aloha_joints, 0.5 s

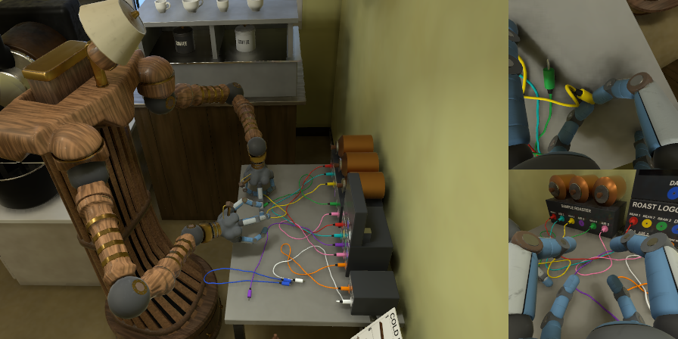R joints 49 79 -134 134 -45 -51 -116, 570 28 148, 69 70 -18, 41 -58 -70, 76, tips 0 -48 179, 47 0 179, 0 48 179, -48 0 179. L joints 73 70 -110 130 61 -89 83, 477 288 7, 1 1 -100, -93 -38 -1, 5, tips 0 12 161, 131 0 169, 0 -13 162, -129 0 170. Torso joints 350. Base. Camera 950 -1029 1328, -27 72 -64, 95 31 -5
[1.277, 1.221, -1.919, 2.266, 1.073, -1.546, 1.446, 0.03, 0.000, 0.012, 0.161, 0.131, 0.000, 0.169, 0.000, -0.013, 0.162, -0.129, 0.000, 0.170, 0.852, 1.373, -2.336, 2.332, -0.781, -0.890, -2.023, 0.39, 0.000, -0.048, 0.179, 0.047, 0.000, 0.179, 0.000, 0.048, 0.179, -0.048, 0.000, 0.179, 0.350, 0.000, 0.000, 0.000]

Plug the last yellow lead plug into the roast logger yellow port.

[1.235, 1.265, -1.832, 2.287, 1.161, -1.603, 1.442, 0.00, 0.000, -0.011, 0.139, 0.121, 0.000, 0.175, 0.000, 0.021, 0.126, -0.116, 0.000, 0.176, 0.852, 1.372, -2.337, 2.330, -0.783, -0.890, -2.022, 0.39, 0.000, -0.048, 0.179, 0.048, 0.000, 0.179, 0.000, 0.048, 0.179, -0.048, 0.000, 0.179, 0.351, 0.000, 0.000, 0.000]
